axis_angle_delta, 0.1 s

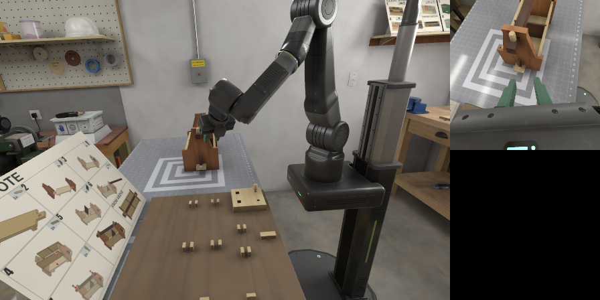R 506 48 180, 23 -62 -75, -94 -35 0, 33. Base. Camera 479 835 453, -2 -93 -38, -100 4 -5

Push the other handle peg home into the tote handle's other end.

position: -2.6 2.4 -1.5; rotation: 0.09 0.06 0.99 9.6
base: 0.0 0.0 0.0
